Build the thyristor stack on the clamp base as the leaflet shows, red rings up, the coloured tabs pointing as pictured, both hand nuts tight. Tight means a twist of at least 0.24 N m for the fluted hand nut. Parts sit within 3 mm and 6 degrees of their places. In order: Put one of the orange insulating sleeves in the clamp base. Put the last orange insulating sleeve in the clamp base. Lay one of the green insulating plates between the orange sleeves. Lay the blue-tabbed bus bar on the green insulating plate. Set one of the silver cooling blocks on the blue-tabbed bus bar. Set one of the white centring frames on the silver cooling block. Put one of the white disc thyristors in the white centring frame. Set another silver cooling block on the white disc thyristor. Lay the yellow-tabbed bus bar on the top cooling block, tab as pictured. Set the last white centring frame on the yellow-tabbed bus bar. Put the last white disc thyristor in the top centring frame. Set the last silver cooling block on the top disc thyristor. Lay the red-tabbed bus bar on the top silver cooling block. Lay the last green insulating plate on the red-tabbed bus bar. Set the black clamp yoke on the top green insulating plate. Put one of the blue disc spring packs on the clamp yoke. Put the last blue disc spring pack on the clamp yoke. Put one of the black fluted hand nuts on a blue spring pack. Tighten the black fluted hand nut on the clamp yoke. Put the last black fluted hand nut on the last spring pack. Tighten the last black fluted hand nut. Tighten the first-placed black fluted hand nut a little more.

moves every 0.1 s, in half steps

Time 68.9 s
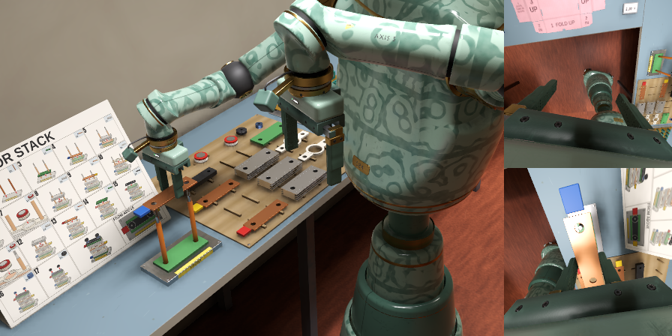C533 R437723568500600500425500566040e479681626 L514642465499600500452499588110e583599445

hold
hold
hold
R502524500
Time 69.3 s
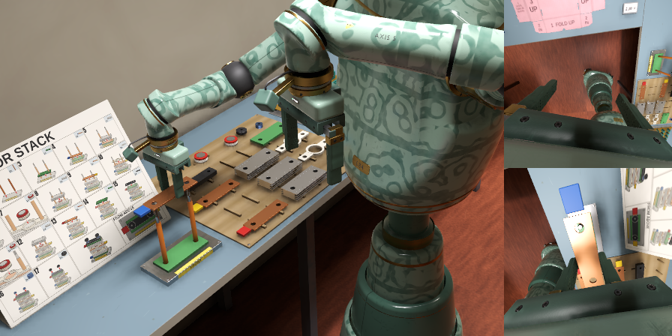C533 R437723568500600500425500566040e479681627 L514642465499600500452499588110e583599445

R502548500
R502560500502500498500
R500558500
R502564500
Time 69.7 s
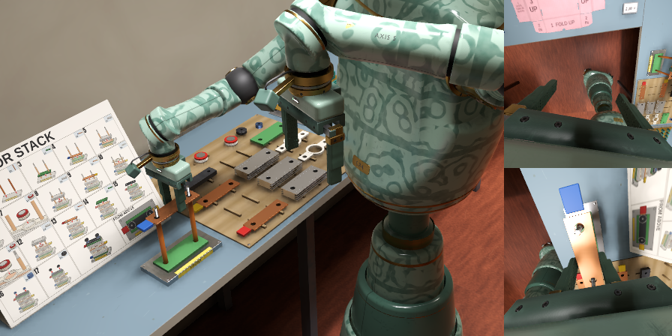C533 R438735568502600501425500566040e482685624 L514642465499600500452499588110e583599445

R502570502
R502580500498500502500
R500588500
R500592500
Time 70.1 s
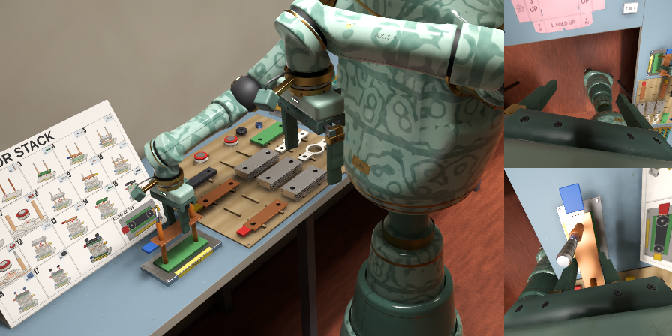C533 R438750568502600501425500566040e485689621 L514642465499600500452499588110e583599445

R500586500
R502564500
R500538502
R500516502
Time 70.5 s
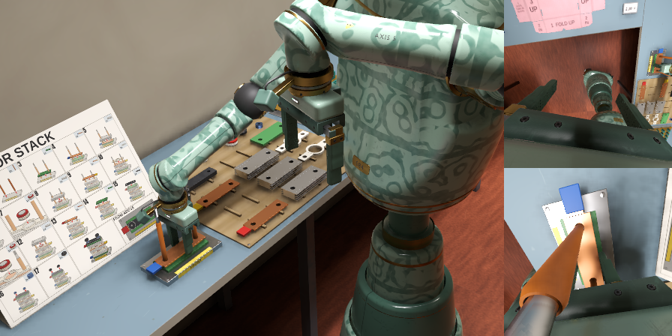C533 R438767568501600501425500566040e488691616 L514642465499600500452499588110e583599445

hold
hold
hold
R502500500500500500515
hold
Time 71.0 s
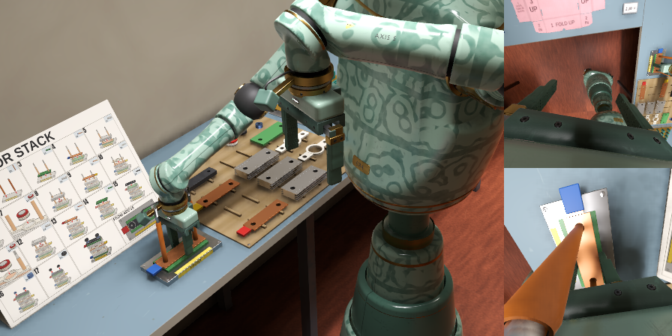C533 R438767568501600501425500566048e488691615 L514642465499600500452499588110e583599445

hold
hold
R500478500
R500440500
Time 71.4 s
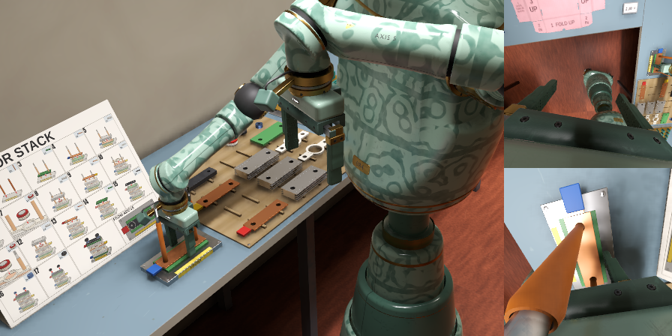C533 R438766568501600501425500566055e488691616 L514642465499600500452499588110e583599445

R502406502
R505386505
R520388524500500500510
R545404556
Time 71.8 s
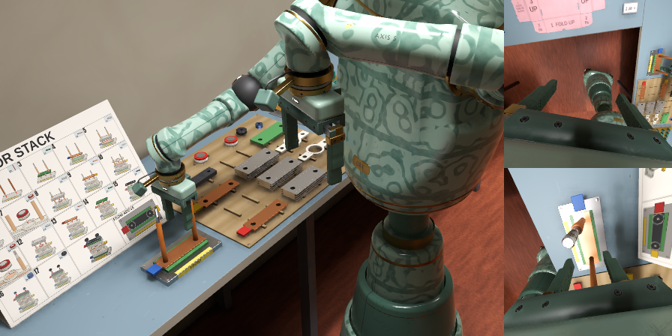C533 R439744570500600500425500566065e486689626 L514642465499600501452499588110e583599445

R566434587500500498507
R578462603
R581484605e542480623
R585498606e552474621
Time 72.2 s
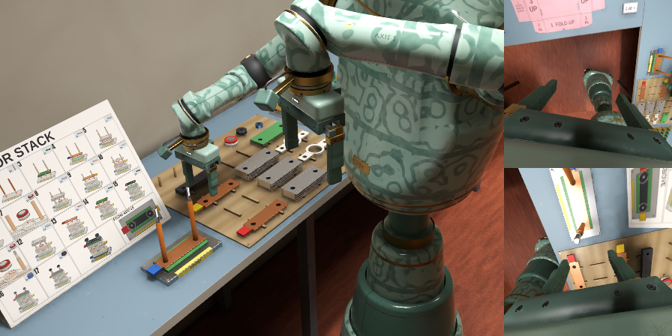C533 R454734589499600500425499566072e492686651 L514642465499600501452499588110e583599445

R586510604e559466618
R584518604e562454612
R581528605e565440605
R581536605500500498500e565426596
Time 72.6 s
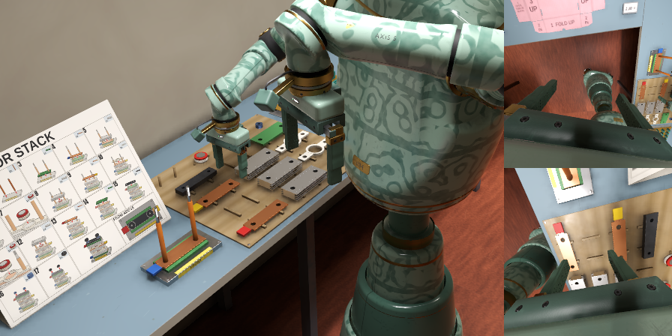C533 R472738611500600500425500566072e506677675 L514642465499600501452499588110e583599445

R580544603e559420583
R580550601e551416570
R580558599500500500500e548426553
R580564599e560448541
